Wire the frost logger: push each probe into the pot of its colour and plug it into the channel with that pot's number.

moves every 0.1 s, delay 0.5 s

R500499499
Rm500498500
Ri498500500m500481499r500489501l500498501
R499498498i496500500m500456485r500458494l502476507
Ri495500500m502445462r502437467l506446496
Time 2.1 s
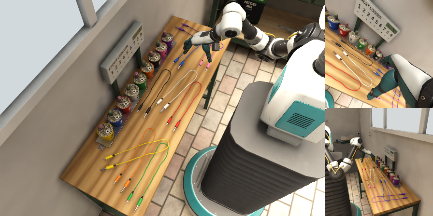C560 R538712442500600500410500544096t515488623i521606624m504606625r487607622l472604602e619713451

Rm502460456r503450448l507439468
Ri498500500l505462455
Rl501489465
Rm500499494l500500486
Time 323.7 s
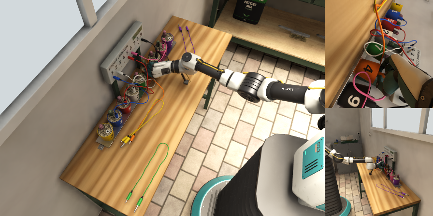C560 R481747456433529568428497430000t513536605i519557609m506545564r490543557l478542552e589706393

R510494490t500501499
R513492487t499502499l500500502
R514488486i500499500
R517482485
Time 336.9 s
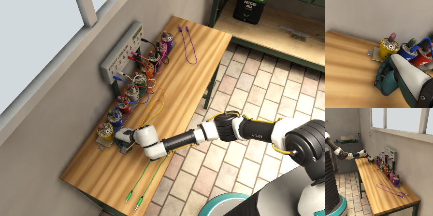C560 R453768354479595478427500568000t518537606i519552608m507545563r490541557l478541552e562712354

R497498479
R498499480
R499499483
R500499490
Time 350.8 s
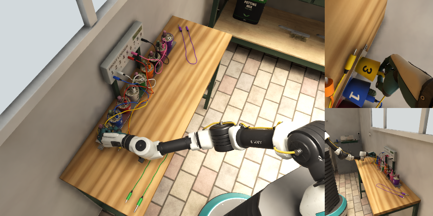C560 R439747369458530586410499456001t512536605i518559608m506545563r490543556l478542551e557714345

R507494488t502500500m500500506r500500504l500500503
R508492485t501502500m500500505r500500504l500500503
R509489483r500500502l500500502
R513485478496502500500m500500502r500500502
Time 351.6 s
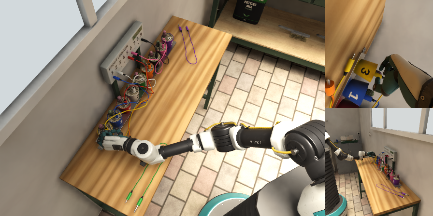C560 R442744362458530586410499457011t517529606i517565607m506544573r490541564l478540558e561717345

R528493467475510500500l500499501
R527495468475510500500
R526496469474510500500
R524499471475510500500
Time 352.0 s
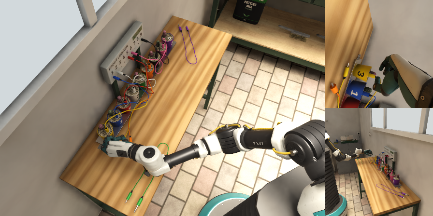C560 R451740351465548580407490465011t517529606i517565607m506544574r490541565l479540559e566720344

R522501472475510500500
R519503473475509500500
R518505474474509500500
R516508475474509500500
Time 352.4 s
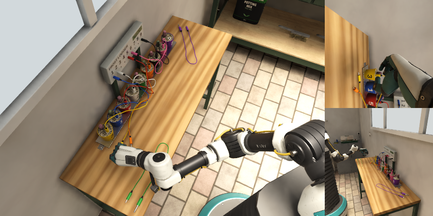C560 R463739337474574562403480483011t517529606i517565607m506544574r490540566l479539559e571722341

R514510476475509500500
R512513478475510499500
R510516478474510499500
R508517479474509500500
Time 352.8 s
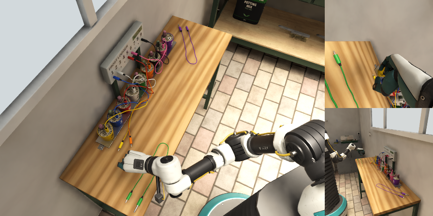C560 R472742325481592533403478505011t517529606i517565607m506544574r490540566l478539559e575724339

R508518480475509501500
R507518482477509500500
R505517484479508500500
R503513487483506500500
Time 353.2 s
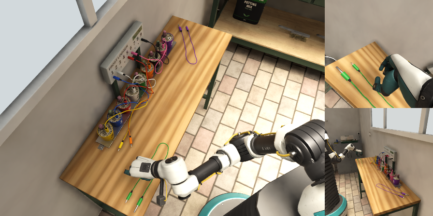C560 R477748314484599499405485526011t517529606i517565607m506544574r490540566l478539559e579725340

R503510491488504500500
R502504495494502500500
hold
R500499498
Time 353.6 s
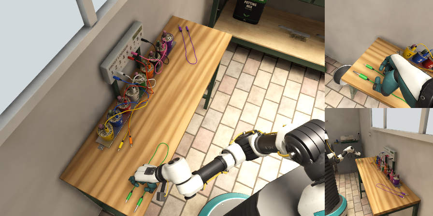C560 R480756305481593469409496541011t517529606i517565607m506544574r490540566l478539559e585726341

R500499499
hold
hold
hold
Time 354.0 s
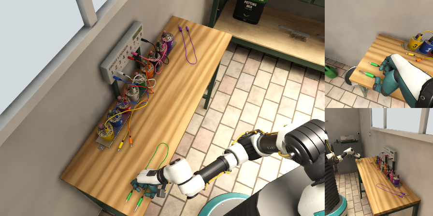C560 R480758303480589459411501545011t517529606i517565607m506544574r490540566l478539559e587726341

R500499498
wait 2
R500498499
hold
R498501496
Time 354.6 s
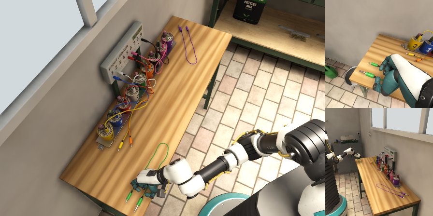C560 R480758303480589459411501545011t517529606i517565607m506544574r490540566l478539559e587726341

R496507491500500501500
R494512487
R494513487
R495512490
R497511494
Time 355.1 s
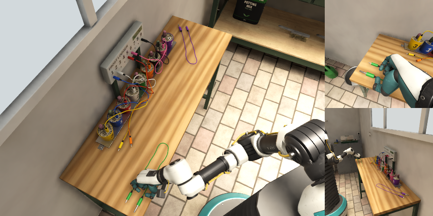C560 R480759302480589459411501545011t517529606i517565607m506544574r490540566l478539559e587726340

R499510496
R500508498
R500505499
hold
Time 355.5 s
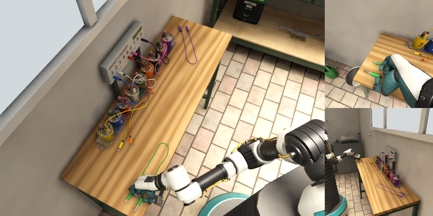C560 R477764298480589459411500545011t517529606i517565607m506544574r490540566l478539559e586729332

hold
hold
Rt500505500i501496500
hold
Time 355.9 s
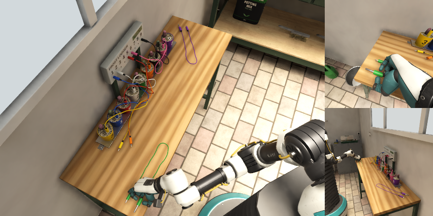C560 R477768297479589459411500545011t518529606i517565607m506544574r490540566l478539559e586729330

Ri501496500
Ri500496500
Ri500496501
Rt499497500i499500500
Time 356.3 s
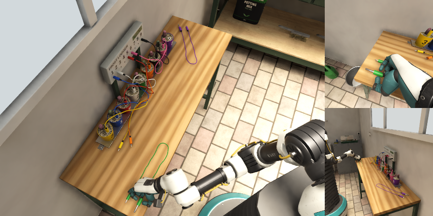C560 R477768297479589459411500545009t518530606i518564607m506544574r490540566l478539559e586729330

Rt500505497i501493496m500500499r500500499l500500499
Rt502515492i503486491m500500497r500500497l501500497
R501501499t503522487i505481487
Rt503519489i504483489m500500497r500500497l501501497
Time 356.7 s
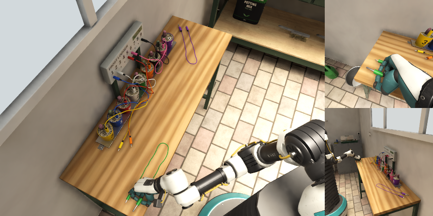C560 R477768297479589459411500545004t518533606i518560608m506544574r490540566l478539559e586729330

Rt502520488i504481488m500500497r500500497l501501497
Rt502521488i504480487m500500497r500500497
Rm500500497r500500497l500500498
Rm500500497r500500497l500500498
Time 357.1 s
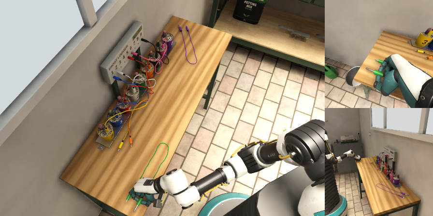C560 R477768297479589459411500545001t518535605i519558606m506544571r490540564l479539557e586729330

hold
R500496499i504479486m500500497r500501498l500501498
R500488499
R500479500501499500500t503520488i504480487m500501497r499501498
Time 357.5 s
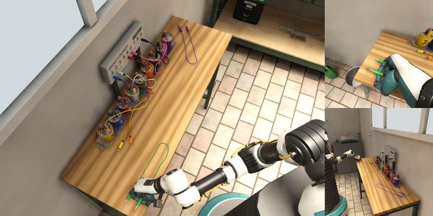C560 R477768297479589459411500545000t518536605i519558607m506544568r490540560l479540554e586729330

R500475501503498500500t502516491i503484490l500501499
R501475505506497500500t502511494i503488493m500501498r500501498
R501476510512495500500t502508495i502490494l500501499
R501478516517493500500r500502499
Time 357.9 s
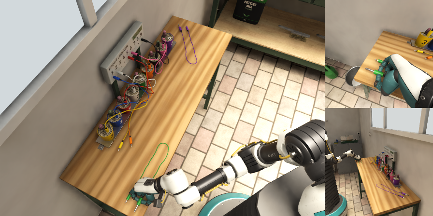C560 R477766297480589459411500545000t518536605i519558607m507544564r491541558l479541552e586729330

R502478520522491500500t503509495
R503478522524490500500
R503478522525489500500
R502479522525489500500
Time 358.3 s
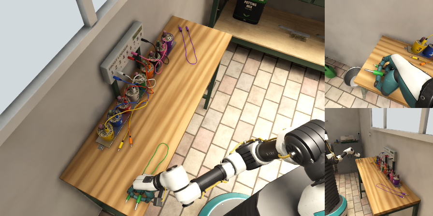C560 R477757300481593467409496541001t517535606i525557607m507545562r490542556l478542551e584728333

R502479523526489500500
R503479523526490500500
R504480523526490500500
R504480523525489500500
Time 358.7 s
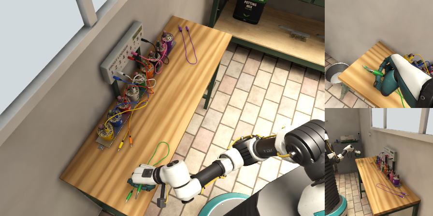C560 R478748310484599497404485524002t518535605i519558607m507545562r490543555l478542550e581726337

R503480523525489500500
R503480523525489501500
R504481524525489501500
R504482524525490500500
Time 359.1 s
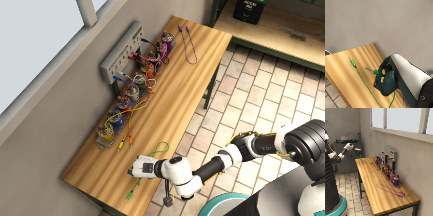C560 R479740322481593530402480502002t518535605i519558607m507545562r490543555l478542550e580725341

R504481524526490500500
R503482523525490500500
R503484521522491500500
R503486518519492500500
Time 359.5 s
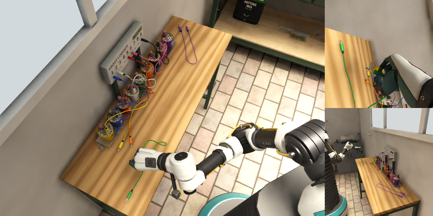C560 R480731333473577558404483479002t518535605i519558607m507545562r490543555l478542550e581721350

R502489513515494500500
R501492508510496500500
R501496503
hold
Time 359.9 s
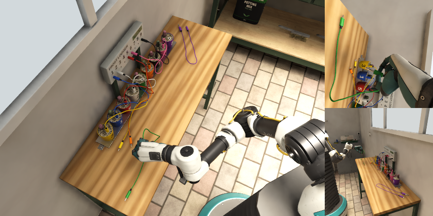C560 R481723344463552577408493461002t519535605i519558607m507545562r490543555l478542550e582711364

hold
hold
hold
hold
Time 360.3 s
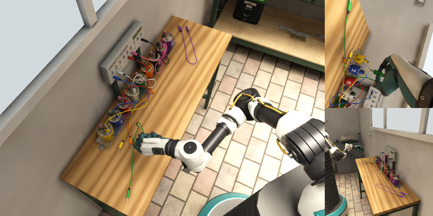C560 R482720349458540581411500454002t519535605i519558607m507545562r490543555l478542550e582702373

R499500498
hold
R500499497
hold
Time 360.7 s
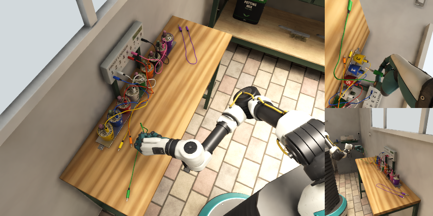C560 R482720349458540581411500454002t519535605i519558607m507545562r490543555l478542550e582702373

hold
hold
B498499500
B495496500
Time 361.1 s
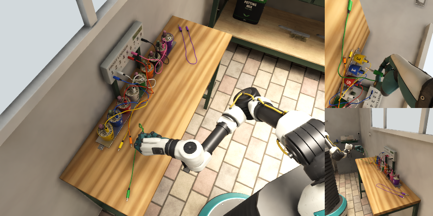C560 R482720349458540581411500454002t519535605i519558607m507545562r490543555l478542550e582703373

B490492499
B486488499
B481485499
B478483498
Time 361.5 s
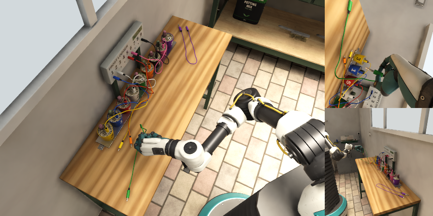C560 R482720349458540581411500454002t519535605i519558607m507545562r490543555l478542550e582703373

B474480498
B471477498
R501498499 B469476498
B468475497
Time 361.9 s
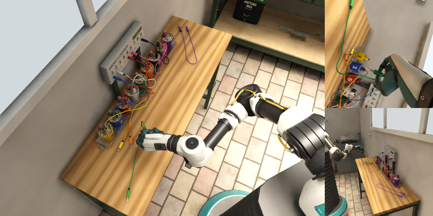C560 R485720358459540582411500455002t519535605i519558607m507545562r490543555l478542550e585702380

B465473497
B465473497
B465473497
B465472498
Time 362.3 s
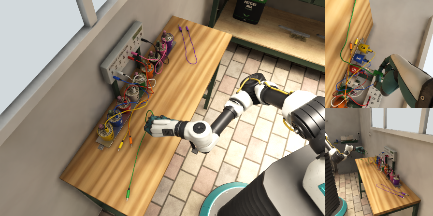C560 R492720371459540582411500455002t519535605i519558607m507545562r490543555l478542550e593703394

B467474498
B468475498
B471477498
B473478498
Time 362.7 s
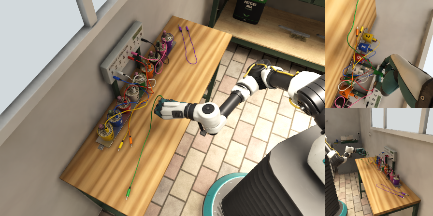C560 R502720390460540582410500456002t519535605i519558607m507545562r490543555l478542550e603703412

B476481498
B480484498
B484487498
B488491499
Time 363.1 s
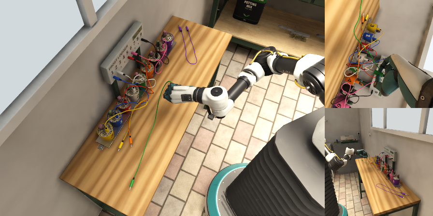C560 R510720407460540582410500457002t519535605i519558607m507545562r490543555l478542550e611703428

B492494500
hold
hold
hold
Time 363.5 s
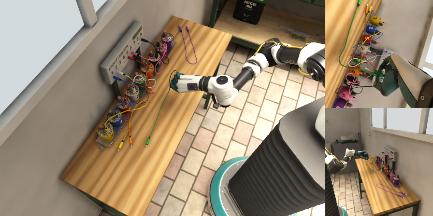C560 R516720419461540583410500457002t519535605i519558607m507545562r490543555l478542550e617703438

hold
hold
hold
R491500503
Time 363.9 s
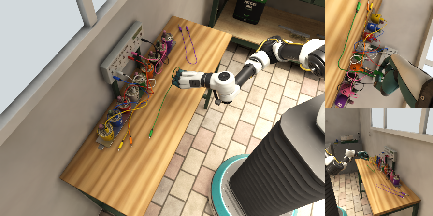C560 R517720420461540583410500457002t519535605i519558607m507545562r490543555l478542550e618703440

R480501506
R470502510501500500500
R463503513
R458503515502500500500t501511495i502490494m500500501l500500501
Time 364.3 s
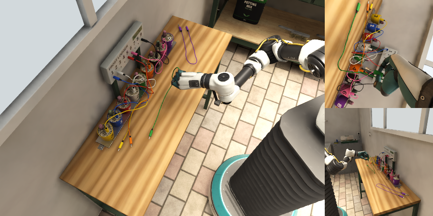C560 R517720420461540583410500457002t519535605i519558607m507545562r490543555l478542550e618703441

R456503516t501513494i502488492
R457504516t502515492i503485490
R458505517501499500500t502517490i501483488
R461506516t504520489i500482487
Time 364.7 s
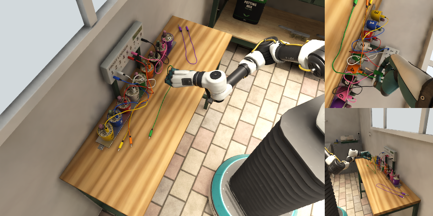C560 R505722425461540583410500457002t519535605i519558607m507545562r490543555l478542550e612704438

R464508515t504522487i503480486
R472512512
R480515509t504521487i504480486
R489516504
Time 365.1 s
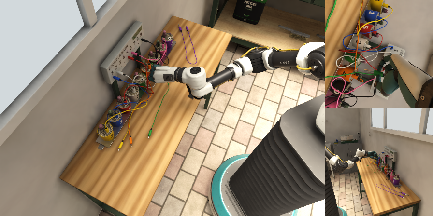C560 R487724433461538584409502458001t517535605i520557607m507545563r490543555l478542551e601709429

R495514501t504519488i504481487
R499509500t503515492i503485491m500500499l500500499
Rt501513494i503487494m500501498r499501499
Rt500510495i502489495m500500499
